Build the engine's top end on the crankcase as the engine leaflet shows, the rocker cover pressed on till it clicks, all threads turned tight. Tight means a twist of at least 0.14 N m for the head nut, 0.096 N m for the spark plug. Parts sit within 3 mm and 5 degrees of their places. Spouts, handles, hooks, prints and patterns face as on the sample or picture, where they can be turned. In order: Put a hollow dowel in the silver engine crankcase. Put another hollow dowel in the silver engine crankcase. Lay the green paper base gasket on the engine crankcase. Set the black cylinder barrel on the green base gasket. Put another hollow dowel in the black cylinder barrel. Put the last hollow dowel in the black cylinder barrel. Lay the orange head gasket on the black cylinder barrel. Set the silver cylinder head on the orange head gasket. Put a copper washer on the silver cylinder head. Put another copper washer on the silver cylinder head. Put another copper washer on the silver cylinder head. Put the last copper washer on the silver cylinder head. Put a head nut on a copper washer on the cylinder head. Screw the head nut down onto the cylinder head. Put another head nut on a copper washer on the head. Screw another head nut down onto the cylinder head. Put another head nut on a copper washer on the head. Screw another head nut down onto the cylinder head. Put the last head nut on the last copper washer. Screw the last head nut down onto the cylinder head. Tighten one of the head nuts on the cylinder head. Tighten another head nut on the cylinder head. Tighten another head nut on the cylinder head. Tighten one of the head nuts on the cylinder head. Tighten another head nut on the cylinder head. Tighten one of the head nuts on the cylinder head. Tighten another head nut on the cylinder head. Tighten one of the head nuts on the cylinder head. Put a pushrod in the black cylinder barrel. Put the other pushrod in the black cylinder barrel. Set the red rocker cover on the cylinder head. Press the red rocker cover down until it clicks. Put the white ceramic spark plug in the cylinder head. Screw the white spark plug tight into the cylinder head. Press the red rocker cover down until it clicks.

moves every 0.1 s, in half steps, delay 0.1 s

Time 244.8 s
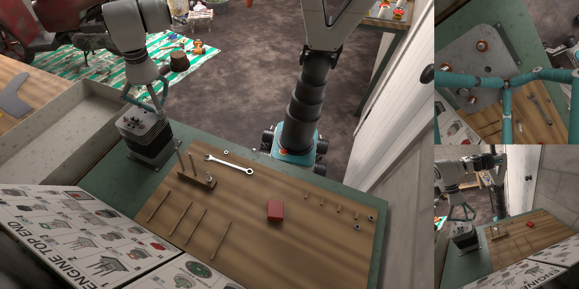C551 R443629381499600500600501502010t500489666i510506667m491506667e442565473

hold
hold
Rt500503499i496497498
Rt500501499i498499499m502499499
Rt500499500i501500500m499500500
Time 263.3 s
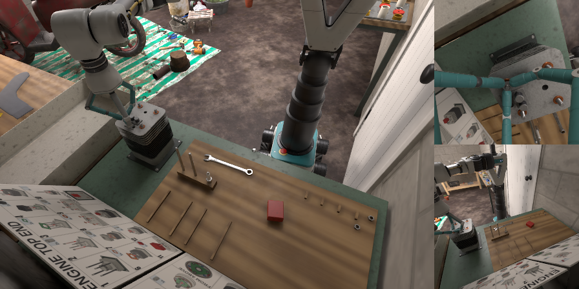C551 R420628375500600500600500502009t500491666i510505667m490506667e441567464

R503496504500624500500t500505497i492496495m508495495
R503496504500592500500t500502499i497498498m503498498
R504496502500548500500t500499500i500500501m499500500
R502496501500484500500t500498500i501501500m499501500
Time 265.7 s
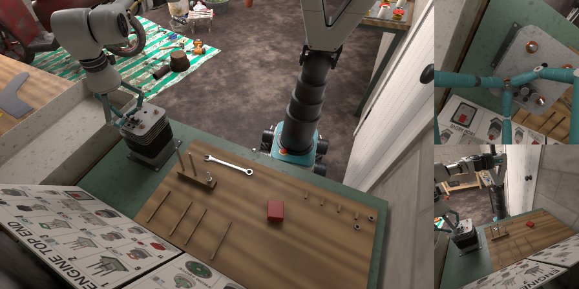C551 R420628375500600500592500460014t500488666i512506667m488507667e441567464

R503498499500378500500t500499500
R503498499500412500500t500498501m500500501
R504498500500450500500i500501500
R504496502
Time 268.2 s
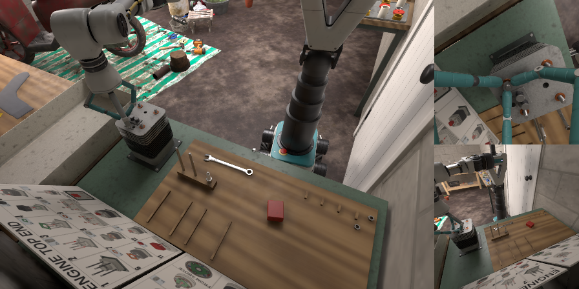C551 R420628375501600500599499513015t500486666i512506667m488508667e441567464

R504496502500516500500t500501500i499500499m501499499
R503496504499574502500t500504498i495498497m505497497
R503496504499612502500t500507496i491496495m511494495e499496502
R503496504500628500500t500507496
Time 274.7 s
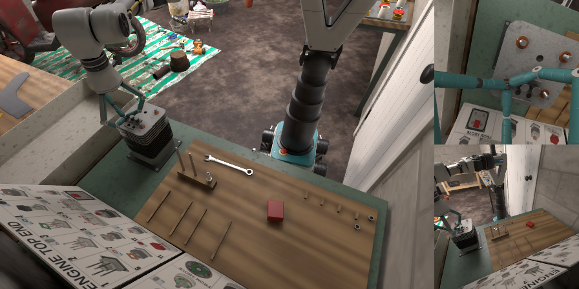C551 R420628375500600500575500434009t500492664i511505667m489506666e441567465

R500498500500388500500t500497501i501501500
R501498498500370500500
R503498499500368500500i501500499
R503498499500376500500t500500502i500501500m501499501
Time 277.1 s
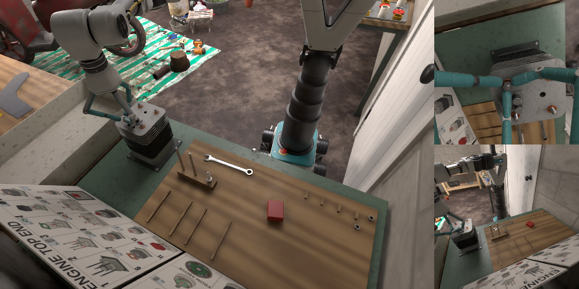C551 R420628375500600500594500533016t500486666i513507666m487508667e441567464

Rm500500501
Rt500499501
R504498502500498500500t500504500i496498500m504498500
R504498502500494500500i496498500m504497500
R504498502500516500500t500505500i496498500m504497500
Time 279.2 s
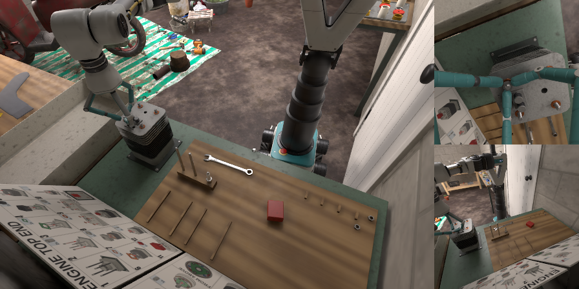C551 R420628375500600500597500526014t500488667i512507667m488507667e441567464

R504498502500546500500t500501500i497499499m502498500
R503498504500596500500t500504497i492496496m507496496
R503498504500624500500t500508494i488493493m512493493e500496504
R504496505500632500500t500507495i490494494m510495495
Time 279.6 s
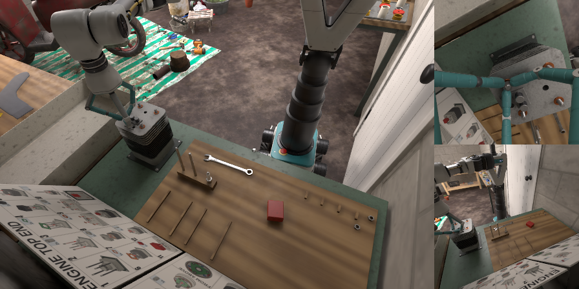C551 R420629375500600500600500503010t500491666i510506667m489506666e441567464

R504494505500630500500t500507495i489494493m511495494
R504494505500608500500t500503498i494497497m505497497
R505494503500574500500t500500501i500501500m500499500
R504494502500518500500t500499501i501501500m499500500
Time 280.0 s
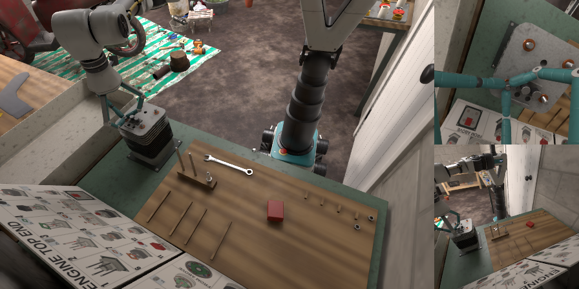C551 R420629375500600500580500439009t500491665i510505667m489506666e441567465

R502496501500454500500t500498500i501501500m499501500
R503496499500404500500t500498499i502501499m498502499
R503496499499376502500
R503496499499368502500t500499500i501501500m499501500
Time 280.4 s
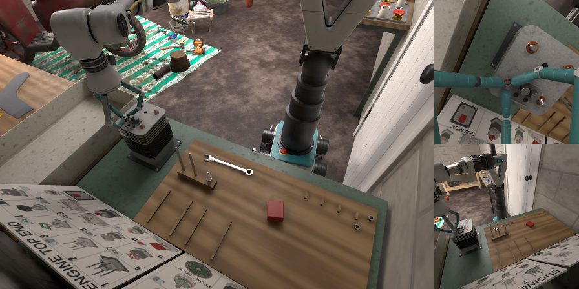C551 R420628375501600500592499460014t500489666i512507667m487507666e441567464

R503498499499370502500t500497501m501500501
R503498499500392500500t500503502i496498501m503499502e500496496
R503498499500426500500m504499501
R504496502500484500500m504498501
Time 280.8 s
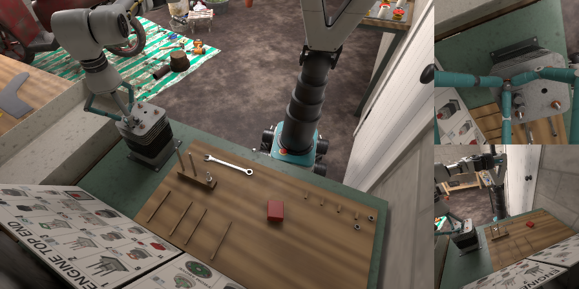C551 R420629375500600500597500526013t500489667i511506667m488507667e441567464

R504496502500546500500t500502500i501501500m504498500
R503498504500596500500t500505497i494497497m505497497
R503498504500622500500t500510494i487493492m511494493
R503498504500632500500t500512492i483491490m514492490
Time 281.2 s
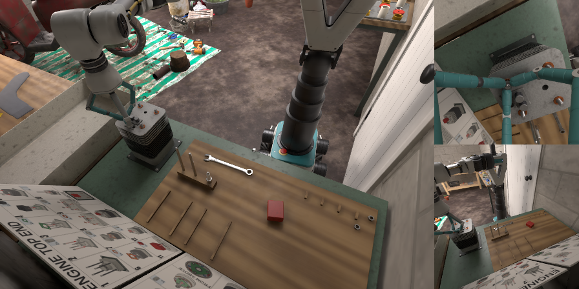C551 R420629375501600500600499502007t500492667i510505667m491506667e441566464

R504496505500630500500
R507494504500610500500t500504498i492497496m507497496
R509494500500574500500t500498502i500503501m501501501
R507494499500516500500t500496502i501504500m500502500
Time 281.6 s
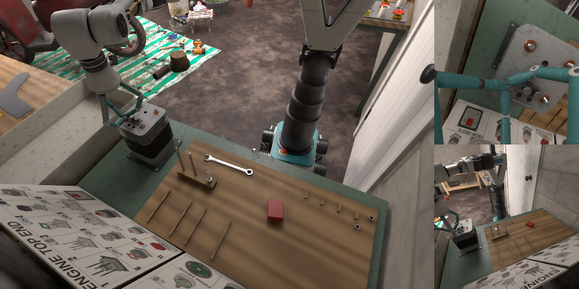C551 R420629376501600500579499439005t500496664i510502667m489504667e441567465

R505496498500452500500t500496502m500502500
R504498497499404502500t500496501i501503499m499502499e499496497
R504498497499376502500t500497500i501502499m499502499
R504496497499368502500t500496500i503503500m498503499
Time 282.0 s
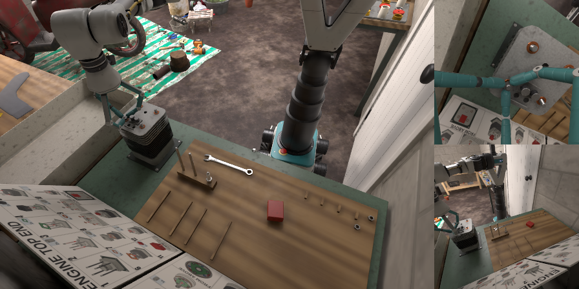C551 R420629375501600500591499460012t500490666i512506667m487506668e441567465

R503496499500368500500i502502500m498502499
R503496499500392500500t500497500i501501500m499501500
R504498500500432500500t500498501m501500500
Ri499500500
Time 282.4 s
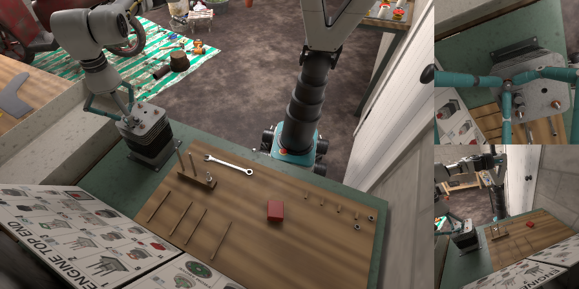C551 R420628375501600500597499526019t500486666i514508667m486508667e441567464

hold
R502496501
hold
hold
hold
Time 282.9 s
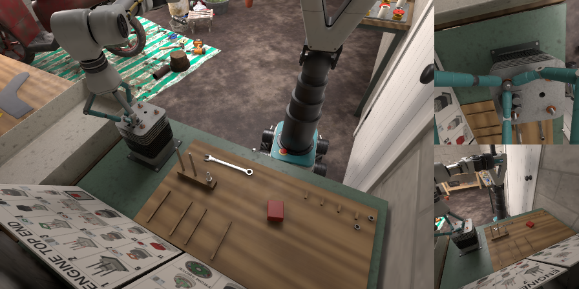C551 R420629375501600500594499534018t500485667i513508667m487508667e441567464

hold
R504496502499496502500t500505500i496498500m504497500
R504496502499500502500
R503498504500536500500t500505500i496497500
R503498504500580500500t500501499i497498498m502499499
R503498504500614500500t500505496i492495495m508496495
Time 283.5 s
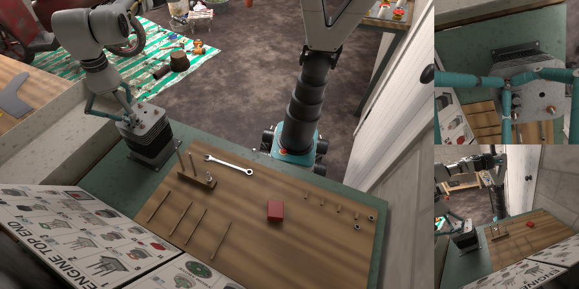C551 R420628375500600500595500531012t500489668i511506668m489506668e441567464

R503498504500628500500t500510493i486493491m513492491
R503496504500630500500t500510493i486493491m514491490e500498500
R503496504500624500500t500507496i489495494m510493494
R503496504500592500500t500500501i497498498m504498498
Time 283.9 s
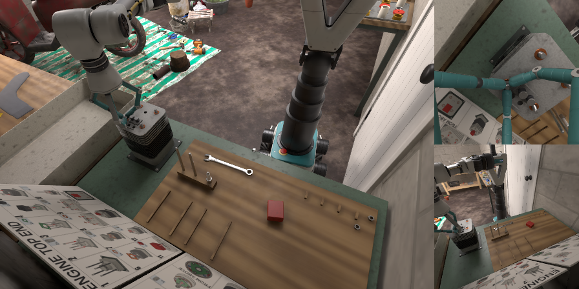C551 R420628375500600500594500466007t500493663i510505667m490506667e441567465

R504496502500550500500t500497502i501500500m500501500
R502498501500484500500t500496502m499501500
R502498501500426500500t500495502i502501500m498501500
R500498500500388500500t500496501i502501500m498501500
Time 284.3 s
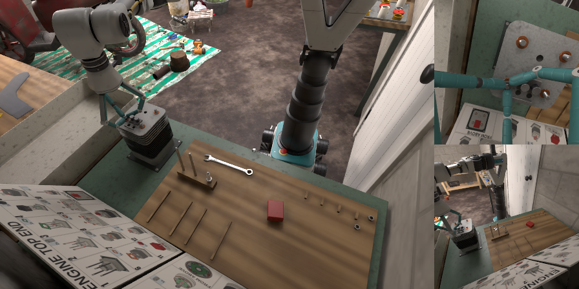C551 R420628375500600500577500436010t500491665i511505667m490507667e441567465

R503498499500370500500i502501500m498501500
R503498499500368500500
R503496499500376500500t500501501i497500500m502498500e499496493
R503496499500408500500t500503501i495499500m504497500
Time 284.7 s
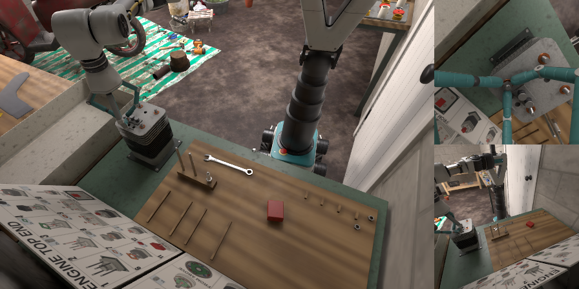C551 R420629375500600500600500496016t500487666i514506667m487508667e441567464

R503496499500452500500t500503501
R504498502500516500500t500499501i499500500m500499500
R504496502500574500500t500503498i495497497m505497497
R503496504500612500500t500508495i489494494m510494494
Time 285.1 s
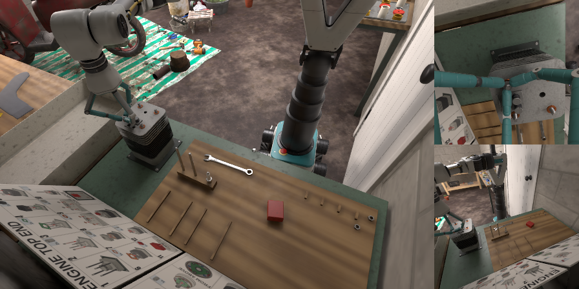C551 R420628375500600500595499530010t500489667i510506668m490506668e441566464

R503496504500630500500t500513492i484491490m516491490
R503496504500632500500t500511494
R503496504500624500500t500505498i488493493m512494493
R504498502500592500500t500500501i496497497m504498497
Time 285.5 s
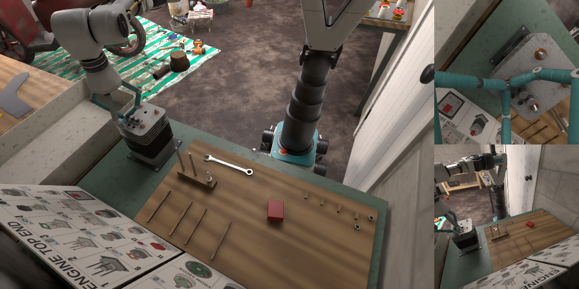C551 R420628375501600500594499466007t500494663i509506668m490505668e441567464

R504498502500548500500t500497502i500500499m499500500
R502498501500484500500t500497502i501501500m499501500
R502498501500426500500t500496501i502501499m498501499e500496500
R502498501500388500500t500496500i503502500m497502499
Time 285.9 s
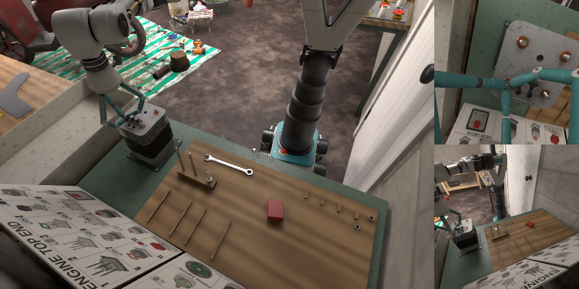C551 R420628375500600500577500436009t500491665i510506667m489505668e441567464

R503496499499372502500t500497500m498501500
R503496499499368502500
R503496499500376500500t500500502i498498500m502500500
R503496499500408500500t500502502i496497500m505498500
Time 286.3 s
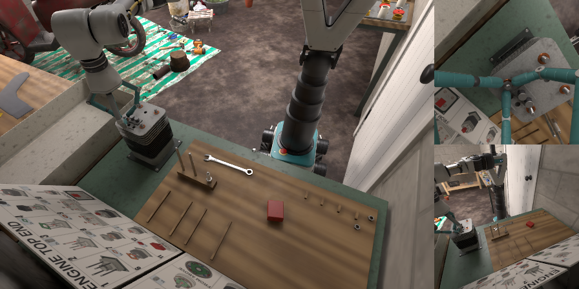C551 R420629375500600500600500496016t500487665i513508667m486507667e441567464

R504498500500450500500t500503502
R504498502500516500500t500499500i500499500m501500500
R503498504500574500500t500502498i496498497m503499497
R503498504500614500500t500506495i491495494m509495494
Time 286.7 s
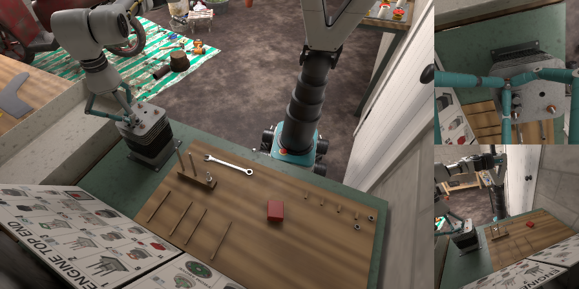C551 R420628375500600500595500531011t500489668i511506668m489506668e441567464

R503498504500630500500t500511493i485492491m514492491e500496504
R503496504500632500500
R503496504500622500500t500506497i490494494m511495494
R503496504500592500500t500500501i497498498m504499498
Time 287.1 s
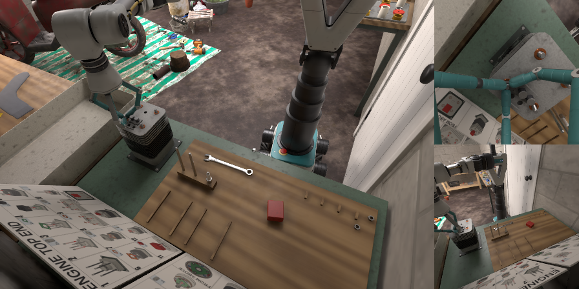C551 R420629375500600500594500466007t500493663i509506667m490505666e441567465

R501496503500550500500t500497502i501500500m500501500
R501496503500484500500t500496502i502500500m499501500
R502498501500426500500t500495501i502501500m498501500
R503498499500386500500i502501500m498501500
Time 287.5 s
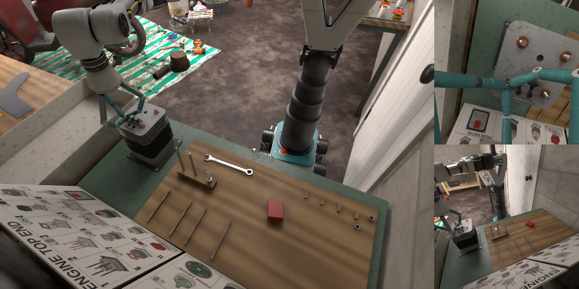C551 R420628375500600500576500436010t500490665i510506667m490506667e441567465

R503498499500370500500m498501500
R503498499500370500500
R503496499500378500500
R503496499499412502500
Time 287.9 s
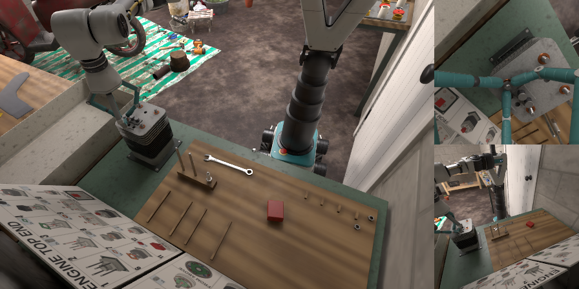C551 R420629375501600500600499496015t500488665i512507667m487507667e441567464

hold
Rt500499501i501501500
R504496502500494500500t500498502m500500501
Rt500498502
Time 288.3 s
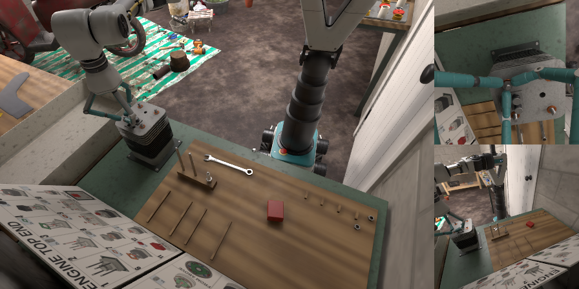C551 R420629375500600500594500533015t500487665i512507667m487507667e441567464

Rt500498501
hold
R502496501500498500500t500504501i496498501m505498500
R503498499500494500500
R502498501500516500500t500505500i496498500m505498500e500494500
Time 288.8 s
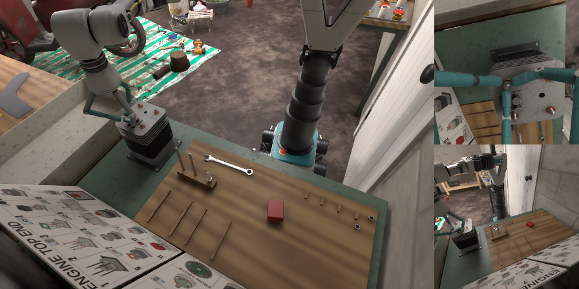C551 R420628375500600500594500535013t500487668i511507668m489506668e441567464

R504498502500558500500t500502499m502499499
R503498504500600500500t500506497i493496496m507496496
R503498504500624500500t500510494i487492492m513492492
R503498504500632500500t500512492i484491489m516490489
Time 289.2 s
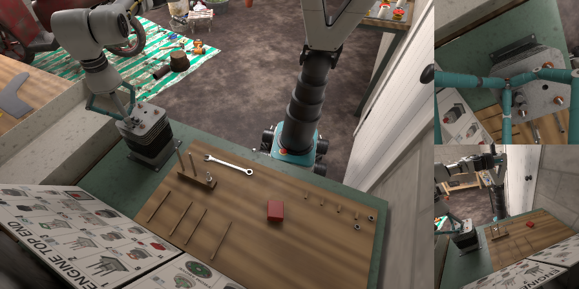C551 R420628375501600500600499502008t500492666i510506668m490505668e441566464

R503498504500630500500t500510494m516491489
R503498504500610500500t500504498i492495495m509495495
R503498504500574500500t500500501i500499500m500499500
R503498504500516500500t500498501i501500500m499500500
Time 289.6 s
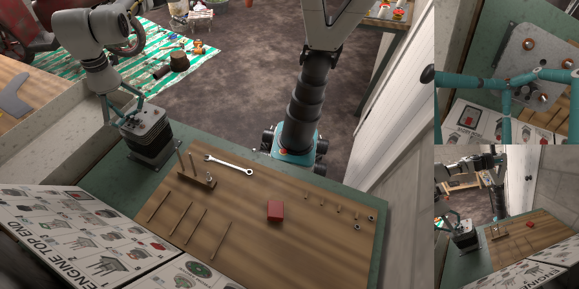C551 R420628375500600500579500439007t500493665i510506668m491505668e441567464

R502498501500452500500t500498501i502501500m498501500
R502498501500404500500t500495501i503502500m497502500
R503496499500378500500t500495500i503502500m497502500e499496493
R503496499499370502500t500496500
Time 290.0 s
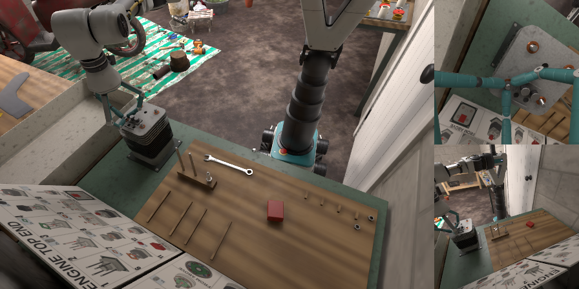C551 R420629375501600500592499460013t500490666i512507668m488507668e441567464

R503496499499370502500
R503496499499390502500t500503502i495497500m505497500
R503498499500426500500t500503502
R504498500500482500500t500503501m505497499
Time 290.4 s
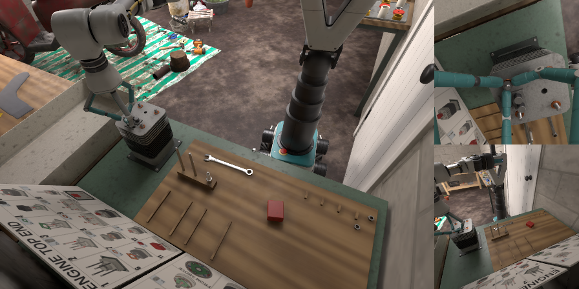C551 R420628375500600500596500526013t500489667i511507668m488506668e441567464

R503498504500546500500t500502499i497498498m504499498
R503498504500596500500t500506496i491495494m509496494
R503498504500624500500t500511493i486492491m514492491
R503498504500632500500t500507496i488493493m512493493
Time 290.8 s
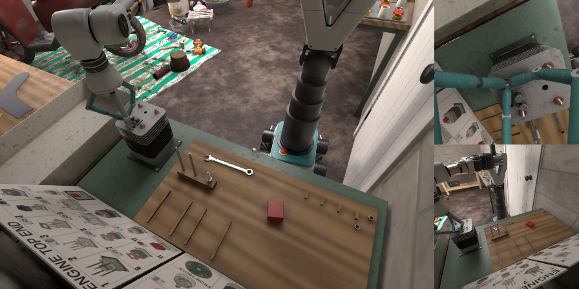C551 R420628375500600500600500503007t500493665i510506668m490505668e441567464

R503496504500630500500t500506497i487492492m514493492e499494502
R503496504500610500500t500503498i493496496m507496496
R503498504500574500500t500500501i499500500m501500500
R501498503500518500500t500499500i501500500m499500500
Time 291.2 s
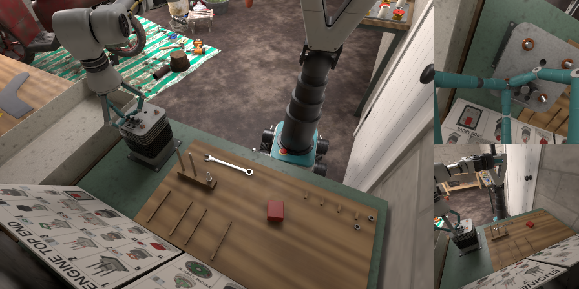C551 R420628375500600500579500439007t500493665i510506668m490505668e441566465

R501498503500454500500t500498500i502501500m498501500
R502498501500404500500t500497500
R503496499500376500500t500497500i503502500m498502500
R503496499500368500500t500497500i503502499m498501499
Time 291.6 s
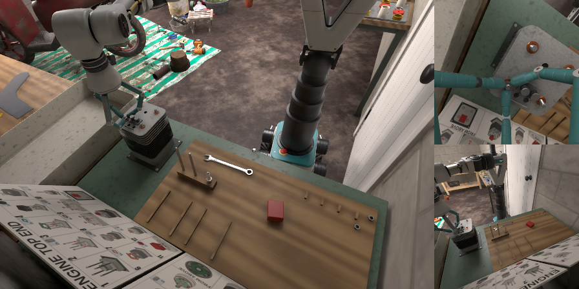C551 R420629375500600500592500460012t500490665i512507668m488506668e441566465

R504496497500370500500
R503496499500392500500t500502502i495497499m505498499
R503496499500426500500t500502502i496497500m505498500
R504498502500482500500t500503502i496497500
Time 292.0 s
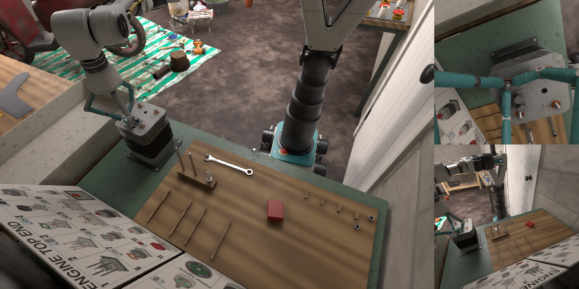C551 R420628375500600500597500526012t500490666i511507667m488506667e441567464

R504498502500546500500t500499500i500500499m501500499
R503498504500596500500t500504497i494496496m506497496
R503498504500624500500t500509494i488494493m512493493e500494504
R503498504500632500500t500512492i485492491m515491490
